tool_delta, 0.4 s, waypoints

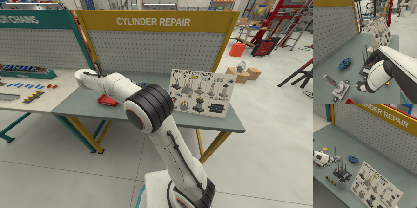R -206 440 635, -3 76 65, 100 1 4, 49, tips 21 18 177, 21 115 178, 9 62 105, -14 57 94, -31 56 84. Base. Camera 589, 0 69 73, 100 0 0

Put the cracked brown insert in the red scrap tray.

R469564441490498511490t501506500i500495500m500500500r500500499l500500499 B500500500
